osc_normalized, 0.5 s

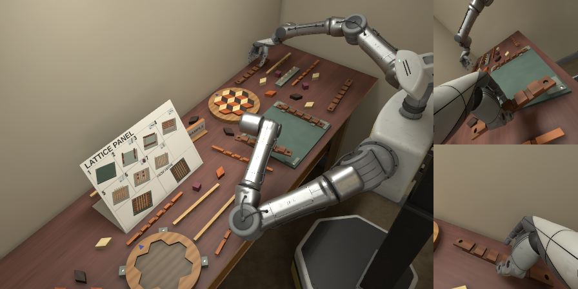R 862 -341 863, 4 41 -91, 100 0 4, 27, tips 14 21 134, 16 81 136, 7 47 80, -11 44 71. L 495 139 876, 1 -4 -100, -24 97 -4, 10, tips 16 -34 133, 16 -71 135, 7 -49 67, -11 -47 60. Base. Camera -44 1077 1966, 45 -54 -71, -78 -62 -2

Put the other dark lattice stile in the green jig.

[0.024, -0.018, -0.034, 0.002, -0.011, -0.038, 0.47, 0.000, 0.000, 0.000, 0.000, 0.000, 0.000, 0.000, 0.000, 0.000, 0.000, 0.000, 0.000, -0.026, -0.304, -0.101, 0.006, -0.006, -0.336, 1.00, -0.006, 0.000, 0.000, 0.000, 0.000, 0.000, 0.000, 0.000, 0.000, 0.000, 0.000, 0.000, 0.000, 0.000, 0.000]
